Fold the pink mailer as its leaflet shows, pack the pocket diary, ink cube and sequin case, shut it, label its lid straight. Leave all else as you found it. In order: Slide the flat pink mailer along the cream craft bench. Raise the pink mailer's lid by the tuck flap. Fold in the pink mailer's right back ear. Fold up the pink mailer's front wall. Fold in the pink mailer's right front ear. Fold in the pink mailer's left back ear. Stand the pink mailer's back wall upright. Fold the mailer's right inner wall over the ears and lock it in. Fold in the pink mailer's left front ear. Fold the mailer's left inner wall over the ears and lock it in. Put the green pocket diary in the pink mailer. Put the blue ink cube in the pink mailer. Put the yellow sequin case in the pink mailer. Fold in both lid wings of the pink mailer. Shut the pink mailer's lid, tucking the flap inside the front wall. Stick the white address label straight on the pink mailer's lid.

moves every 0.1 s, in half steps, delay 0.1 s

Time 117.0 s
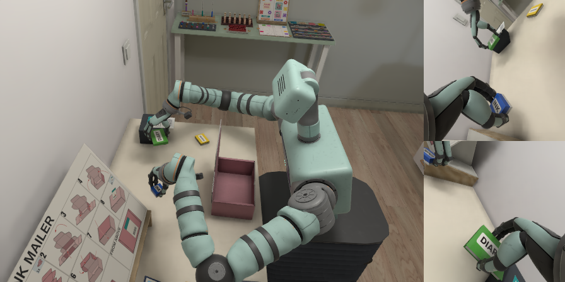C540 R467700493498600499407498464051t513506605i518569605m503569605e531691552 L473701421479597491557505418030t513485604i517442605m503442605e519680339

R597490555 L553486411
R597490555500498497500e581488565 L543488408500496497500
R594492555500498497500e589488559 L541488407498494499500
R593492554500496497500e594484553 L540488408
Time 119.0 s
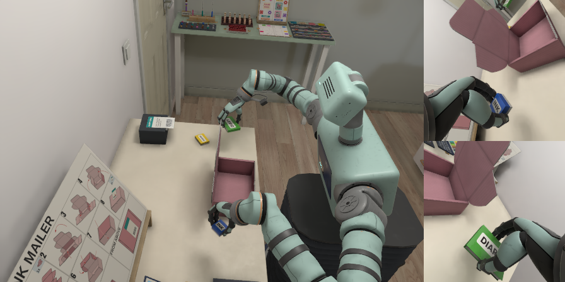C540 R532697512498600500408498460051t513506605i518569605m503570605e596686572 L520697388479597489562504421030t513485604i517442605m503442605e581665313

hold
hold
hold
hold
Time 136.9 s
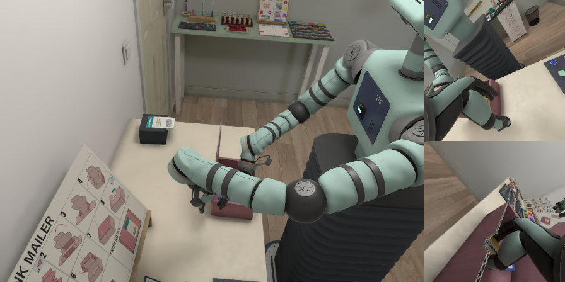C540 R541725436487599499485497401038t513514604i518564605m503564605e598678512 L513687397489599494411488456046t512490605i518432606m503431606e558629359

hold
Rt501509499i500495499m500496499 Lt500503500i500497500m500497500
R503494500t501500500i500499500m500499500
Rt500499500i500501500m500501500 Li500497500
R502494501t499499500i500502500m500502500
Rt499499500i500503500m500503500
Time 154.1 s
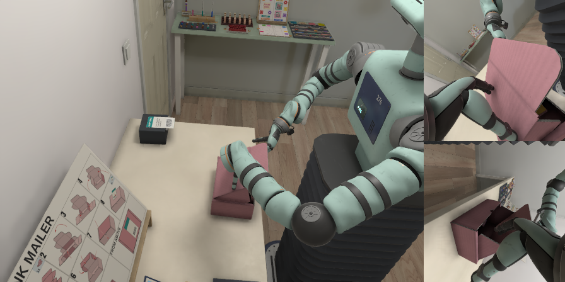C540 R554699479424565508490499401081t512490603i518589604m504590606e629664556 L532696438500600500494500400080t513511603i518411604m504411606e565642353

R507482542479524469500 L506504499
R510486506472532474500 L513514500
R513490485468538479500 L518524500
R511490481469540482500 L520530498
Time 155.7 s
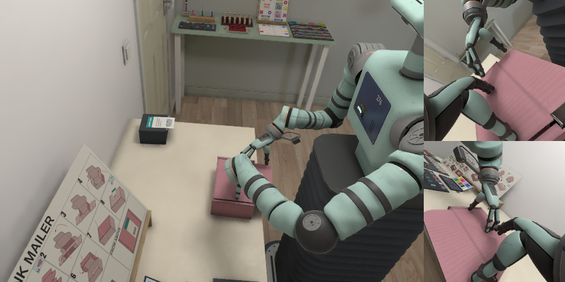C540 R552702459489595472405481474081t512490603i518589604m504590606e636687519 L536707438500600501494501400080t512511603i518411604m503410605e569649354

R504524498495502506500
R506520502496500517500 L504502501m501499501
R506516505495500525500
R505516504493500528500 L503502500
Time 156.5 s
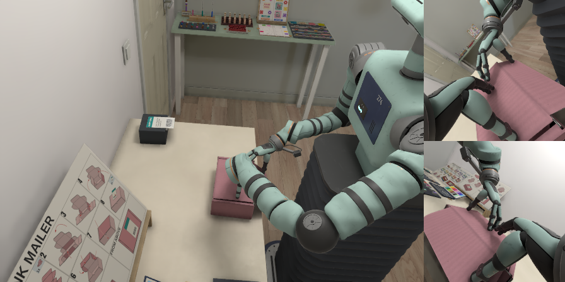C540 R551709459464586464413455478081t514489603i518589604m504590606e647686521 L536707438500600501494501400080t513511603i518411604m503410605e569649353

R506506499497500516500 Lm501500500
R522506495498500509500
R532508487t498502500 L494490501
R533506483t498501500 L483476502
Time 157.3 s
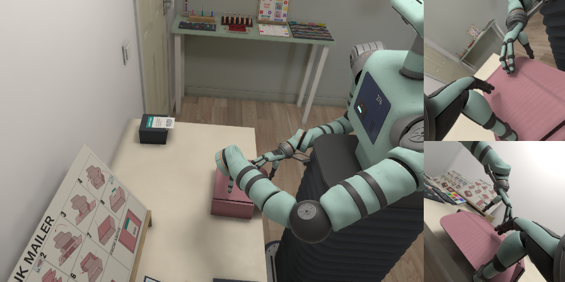C540 R559711454458583463417448479081t512490603i518589604m504590606e658686515 L528701440500600500493500400080t513511603i518411604m504410605e565645357

R502498478t501500500 L428508536499506502500
R500498479t501499500m500499500 L432518537500504503500
R498498483 L456528528500502503500
R501498490 L487540513
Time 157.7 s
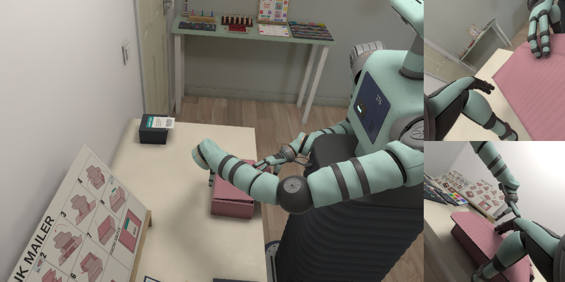C540 R559711449458583463417448479081t512490603i518589604m503590605e659686510 L513704448501600500489500401080t513511603i518411604m503410605e561645376

L507548501
L514548496
Rm501499500 L513534497
Rm501498500
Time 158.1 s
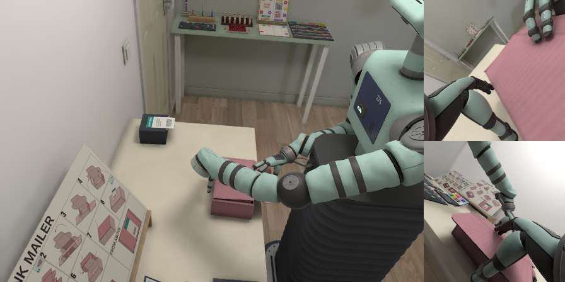C540 R559711448458583463417448479081t513489603i518589604m503590605e659686509 L514714448500600500489500401080t513511603i518411604m503410605e563649383

hold
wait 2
L501498498
R501500498
hold
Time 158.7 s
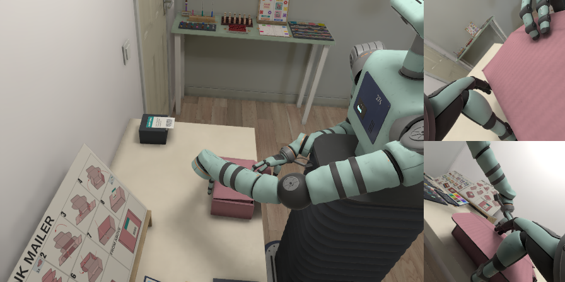C540 R559711448458583463417448479081t513489603i518589604m504590605e659686509 L514715448500600500489500401080t513511603i518411604m503410605e563650383

hold
hold
Rm500498501
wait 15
Rm500497501
hold
hold
Rm500498500
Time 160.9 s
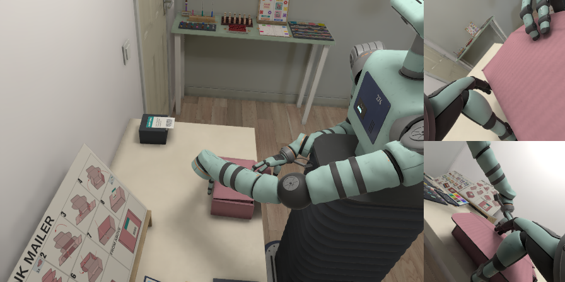C540 R559711448458583463417448479081t513489603i518589604m503589606e659686509 L514715448500600500489500401080t513511603i518411604m503410605e563650383

hold
hold
hold
hold
hold
hold
Rm500499500
hold
hold
hold
R503498500
Rm500499501
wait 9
Rm501498500
hold
hold
Rm500498500
hold
hold
hold
hold
hold
hold
hold
hold
Rm500499500
hold
hold
hold
hold
hold
Rm500498501
hold
hold
hold
hold
hold
hold
R498492499502500491500
R496484499503500484500 L503496500
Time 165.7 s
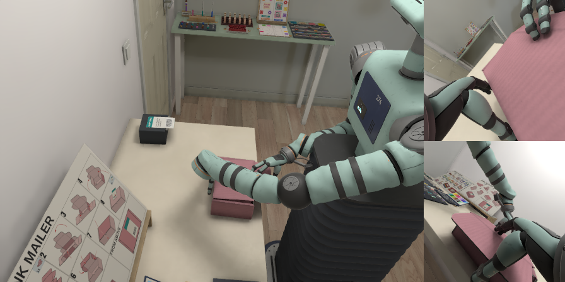C540 R559711448459583463417449479081t513489603i518589604m503590605e658687509 L514715448500600500489500401080t513511603i518411604m503410605e563650383

R494480501504500483500m500499500e468504510
R494482501506500484500e462504518 L503498500
R493488502501500496500m500501499e477502515
R492494504497500510500m500502500 L506498499
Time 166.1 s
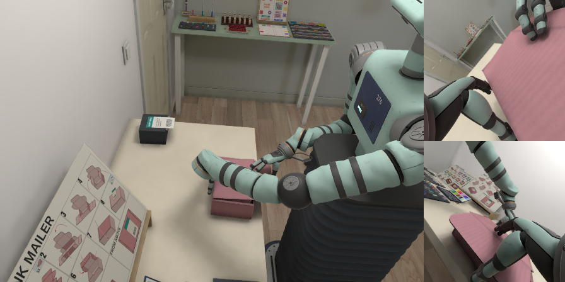C540 R558708448468588466411460478081t513489603i518589604m503588606e652687511 L514715448500600500489500401080t513511603i518411604m503410605e563650383

R489492504496500515500
R487488503497500513500t499503501m500501500
R487482503499500510500t498504501 L503500500i501500500
R483478502499498507500t497506502
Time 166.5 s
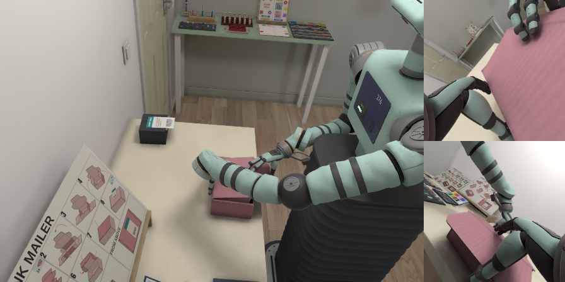C540 R556707449461585463415452479081t515486602i518589604m503590605e652687512 L514715448500600500490500401080t513511603i516411604m503410605e563650383

R480476502499498502500 Li502500500
R477476502500500497500t496508502 Li503500500
R475476502502500494500 L506500499
R473476501504500493500t495509502 Li504500500
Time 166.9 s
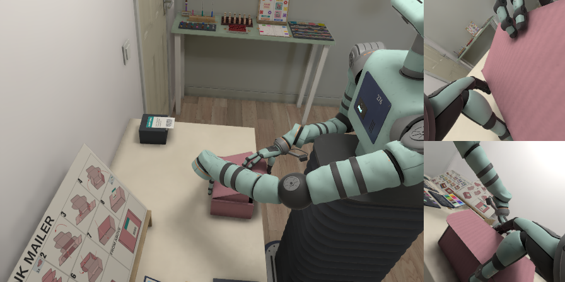C540 R552702449461584463415451479081t515486602i518589604m503590605e648688513 L514715448500600500490500400080t513511603i516411604m503410605e563650383

R473486501504500485500t495508502 Li504499500
R474496499505498475500t495508502e433502502 L504500501
R473500498507498470500e417498509 Li505499500
R470502501510500466500t497509502i500497501m500497501e410494508 Li505500500
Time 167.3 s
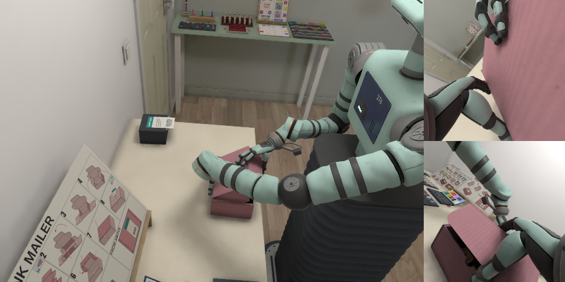C540 R547699449473590466409464477081t513487602i518592603m504592604e634689513 L514716448500600500491500400080t513511603i516410604m503410605e563650383

R469504500511500465500t497511503i500495502e407488505 L506502499
R467506499511498465500t497512503i499493503m499494502e408482504 Li505500500
R470508501510498469500t497513503i499492503m499493502e422482503 L507502501
R476512501508498475500t498512503i499490504m499492503e441484502 Li505501500
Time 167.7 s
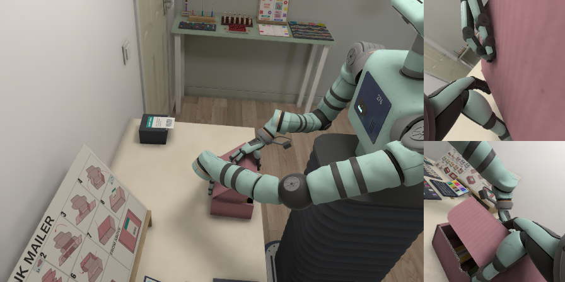C540 R542699450490595471404483476081t512487602i519595602m504594604e620686514 L514716448500600500491500400080t513511603i517411604m503410605e563650383

R487514500i499489504m498491503e465490502
Rt500509502i499488504m498490503 Li505502500
R502512501i498488504 Li505502501
Rt501508501i498488504m498490502 Li504504501
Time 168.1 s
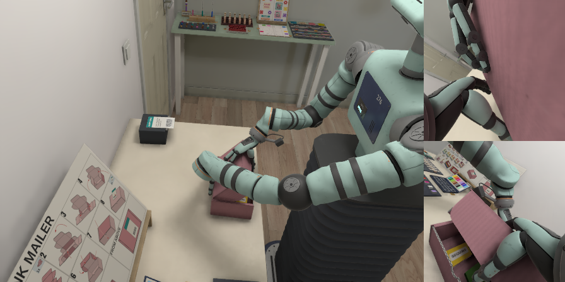C540 R538699450497596472403490476081t511492603i519593603m504592604e613684515 L514716448500600501491501400080t513511603i518413604m503410605e564650382

R500512500503500490500i498487504 Li504505501
Rt501507501 Li503506502
Rt501506501i498486504m498490502 Li503506502
Rt501504501m498490503 Li502506502
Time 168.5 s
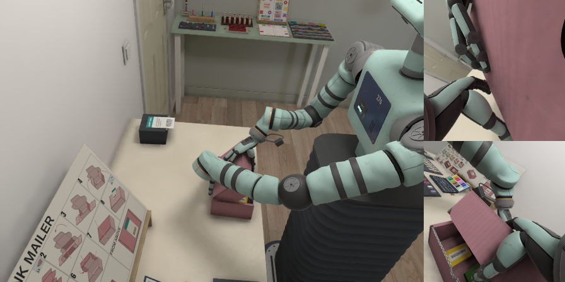C540 R538699450497596472403490476081t512493603i519592603m504591604e613684515 L514716448500600501491501400080t513511603i519415605m503410605e564650383

Rt501502500i497485504 Li502507502
Rt501501500m497489503
R503514500i497484504 Li502507501
hold
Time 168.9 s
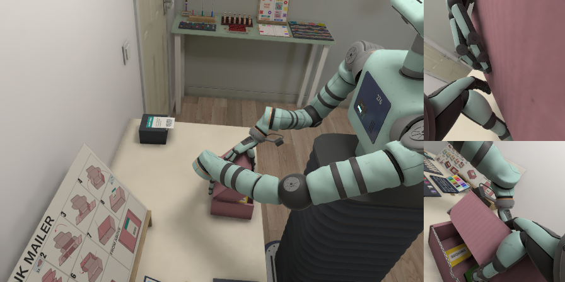C540 R538699450497596472404490475081t513492603i518590604m504590605e613684515 L514716449500600501491501400080t513511603i518417606m503410605e563650383

Rt499504500
Ri498491502
Ri498495501m499498500 Li501505501
Ri498496501m499499500
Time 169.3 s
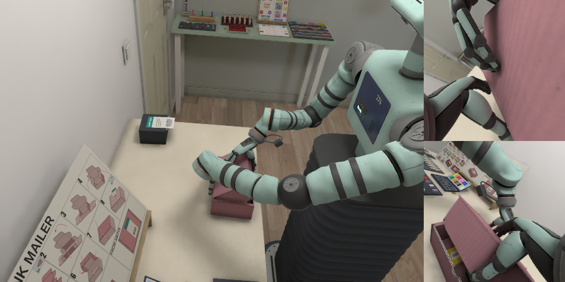C540 R538700450500596473403493475079t514491603i518583606m502584607e613684514 L514716448500600501490501400080t513511603i518419606m503410605e563650383

Rt498503500i498497500m499500499
Ri498498500m499501499 Li501505501
Ri498499500m500502499
Rt497502501i498499500m500502500 Li501505501
Ri498500500m500502500 Li501505501
Rm500502500
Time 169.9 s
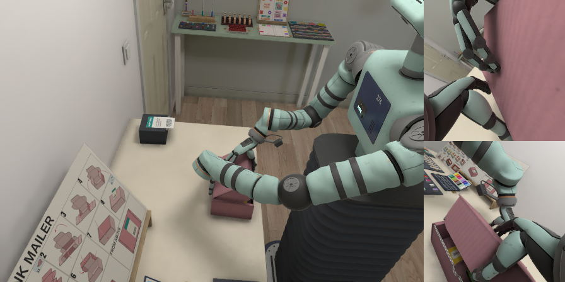C540 R539700450501596473403494475081t514491603i517585605m503587606e613684514 L514716449500600500490500400080t513511603i517421606m503410605e563650383

Rt497503500i499500499m500502499
Rm501502499
Rt496503500i499499500
Ri499497501m501501500 Li502504501
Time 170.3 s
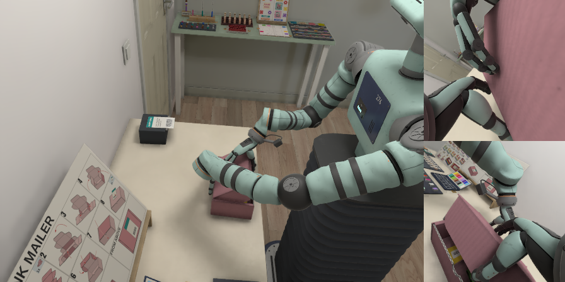C540 R539700450501596473403495476081t514492603i517586604m503589605e612684514 L514716449500600500490500400080t513511603i517422606m503410605e564650382

Ri500495502
hold
Ri500494501 Li502503501
Rt496503500i500494501
Ri500494501 Li501502500
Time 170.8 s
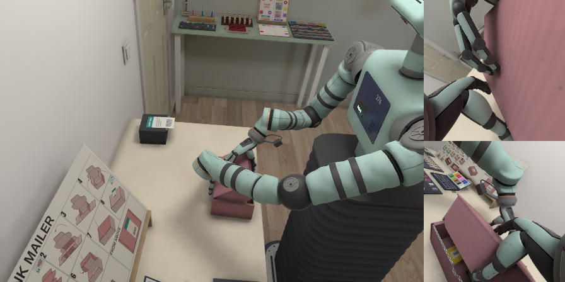C540 R538700450501596473403494476081t514492603i517584605m504590605e612684514 L514716449500600500490500400080t513511603i518421607m503410605e563650382

Li501502500
Rt496502500i500493501 Li501501500
Li501500500
Ri500492502
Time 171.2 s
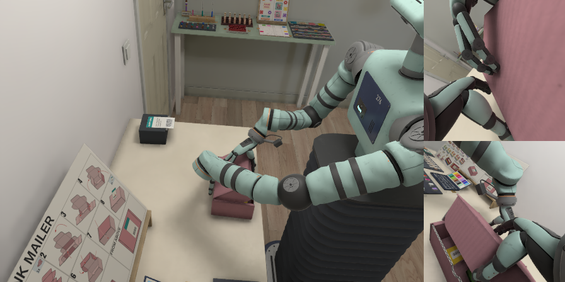C540 R538700450501596473403494476081t513492603i517584605m504590605e613684514 L514716448500600500490500401080t513511603i518421607m503410605e564650382

Ri500490502 Li501500500
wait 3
Li501500500
Li501500500
Li500501500
Li500501500
hold
Li500499500
Li501500500
hold
hold
Rt497502500 Li501502501
hold
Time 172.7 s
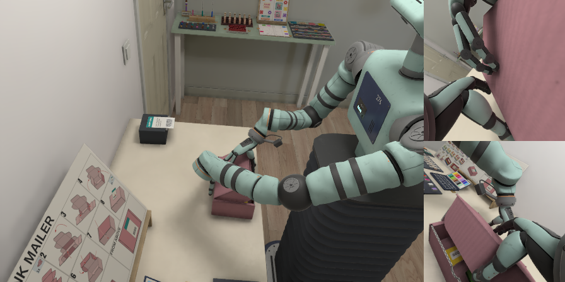C540 R538700450501596473403494476081t513492603i518583606m504590605e613684514 L514716448500600500490500401080t513511603i517420606m503410605e564650382

hold
Li501501500
Ri499491501
Li501500500
Rt498502500 Li501499500
Ri499491502
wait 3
Ri500491501 Li501500500
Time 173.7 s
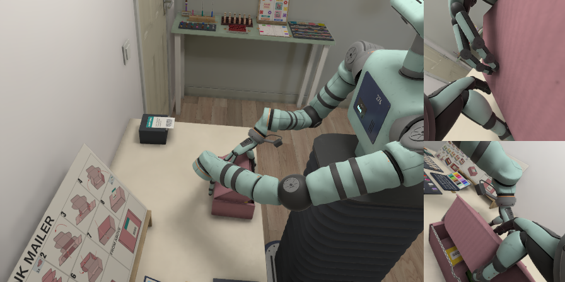C540 R538700450500596473403494476081t513492603i517582606m504590605e613684514 L514716448500600500490500401080t513511603i517419606m503410605e564650382

hold
Ri500492501
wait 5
R504508501499498502500
R504514501498498506500
R506518502498498512500 Li501500500
R506522502497498513500
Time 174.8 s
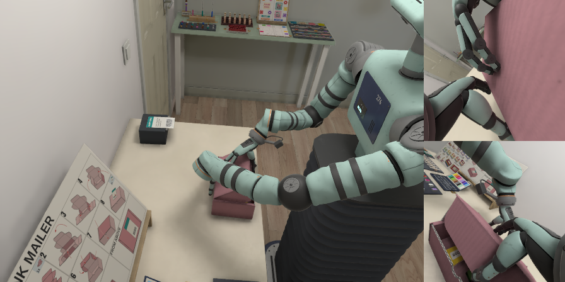C540 R539701450498596472403491476081t513492603i518583605m504590605e614685515 L515716448500600500490500401080t513511603i517419606m503410605e564650382

R504522501497498513500
R503520503498498509500
R506516502 Li502500500
R509514502501498493500
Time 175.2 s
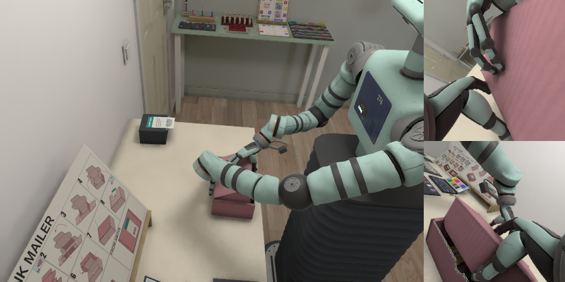C540 R540704450487595470405479476081t513492603i517583605m504590605e620686517 L515716448500600500490500400080t513511603i516419606m503410605e564650383

R513512500501498490500i499489502 Li503500500
R520506501502498488500
R529494503501498493500
R537480505500498500500m500497501 Li500498500
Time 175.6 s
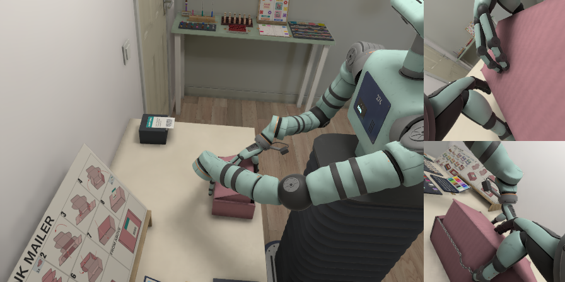C540 R542705450489595471405482476081t512492603i518586605m504592605e622686517 L514716448500600500490500401080t513511603i519419606m503410605e564650383

R554476501498498506500m500499501 Li499494499
R566480495498498509500t501499501 Li499493498
R556492495t501496501
R538506495500500497500i501498501 Li499497499
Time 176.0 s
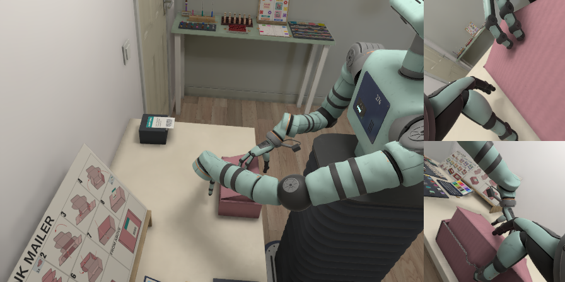C540 R553701450486594470406478476077t511494603i517576607m504590606e632687519 L515716448500600500489500401080t513511603i518414605m503410605e564651382

R518516497502500491500t501497500i501499500m500500499
R508522496503500487500t501499500i501500500
R504524498504500485500i501500500
R504524498503500487500i501501500
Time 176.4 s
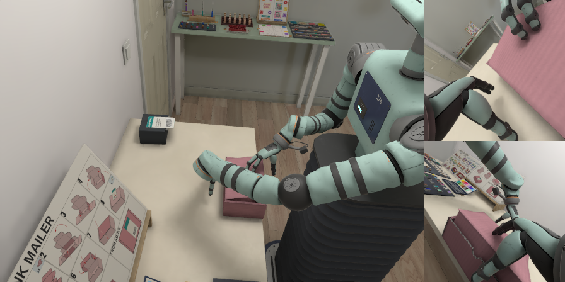C540 R558704450490595471405483476081t512489603i517577607m504589605e635688518 L515716448500600500489500401080t513511603i518410604m503410605e564650382

R503518497503500490500i501502499
R501512498502500494500i500503499
R501506498i500509498m500499501
Ri500510498
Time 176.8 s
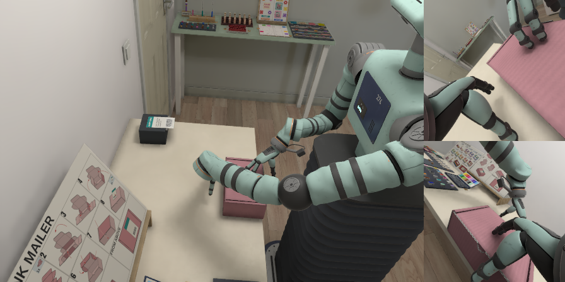C540 R558709450497596473404490476081t513490603i518578606m503590604e634688516 L515716448500600500489500401080t513511603i518411604m503410605e564650382

R500502500i500508498
Ri500504499
hold
Ri500501500m499499501
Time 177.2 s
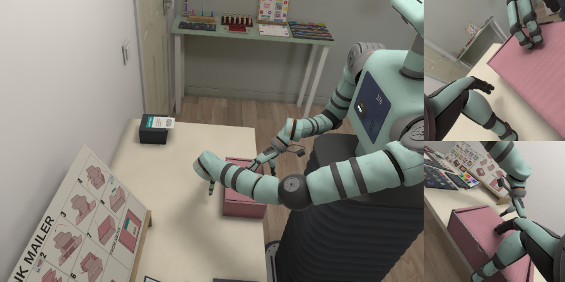C540 R558709450497596473404490476081t513490603i518589604m504590605e634688517 L515716448500600500489500401080t513511603i518411604m503410605e564650383

L500494500t500493501i500503501m500503500
R494504498 L497476497t500487501i500508501m500508500
R487504500m499499501 L491452495t500485501i500511501m500512500
R482504500 L488436490t500487500i500513500m500512500
R476506501 L490430484496500499500t500488500i500511500m500512500e480460471
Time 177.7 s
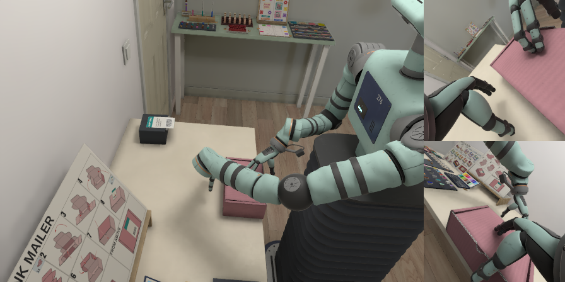C540 R557709450496596472404489475081t513489603i518589604m504587605e633688517 L514711448500600500489500401069t513499604i517419605m503418605e562648381

R473506501501500496500m498503501 L509448461486500501500t500494500i500512500m500512500
R472506503m497504501 L527470439477500502500t500496500i500501500m500501500
R473506501m497505501e469496503 L533484439476500501500t500488499i500506500m500502500
R473508501m496507500 L528492451482500500500t500498500i500502500m500503500
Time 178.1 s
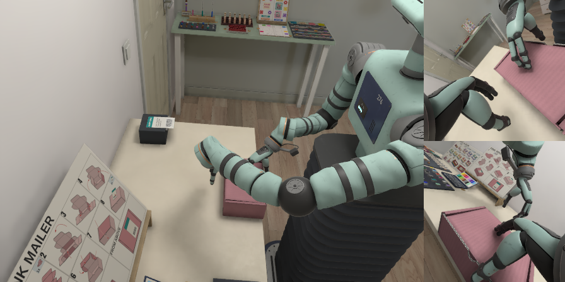C540 R552708450497596472404490475081t513489603i518589604m505585606e629687516 L515700440498600490490490401046t513490604i517431605m503431605e560641369

R477508502m496507500 L516496472490500499500t500494499i500506499m500504499
R479508503m495508499 L505498491496500499500t501481495i500515497m500510498
Lt500502500i500501500m500502500
Rt500502501
